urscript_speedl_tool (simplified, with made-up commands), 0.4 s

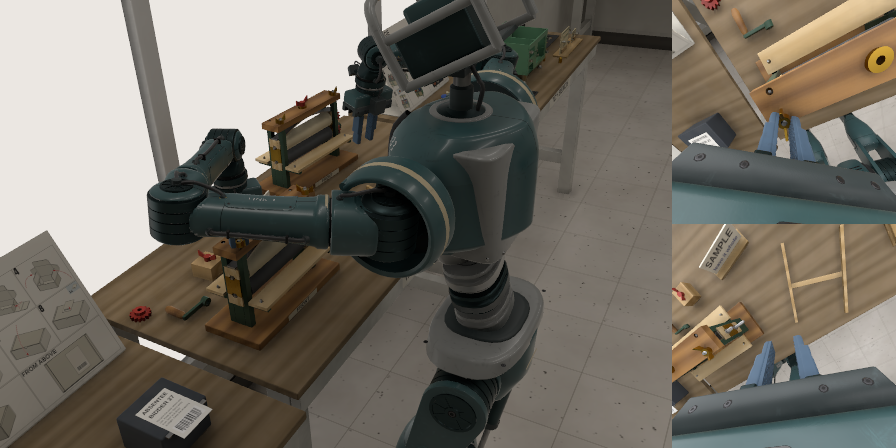R 28 680 1538, -14 99 8, 78 6 62, 28. L -238 745 1203, 0 100 -1, 94 0 35, 16. Base. Camera 986, -3 51 86, 100 5 0

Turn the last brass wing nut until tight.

right: speedl(in_tool([0.000, 0.000, 0.000, 0.00, 0.00, 0.00]), a=5)
right: rq_move(191)
left: speedl(in_tool([0.000, -0.001, 0.000, 0.00, 0.01, 0.56]), a=5)
left: rq_move(149)
set_base([0.000, 0.000, 0.000])
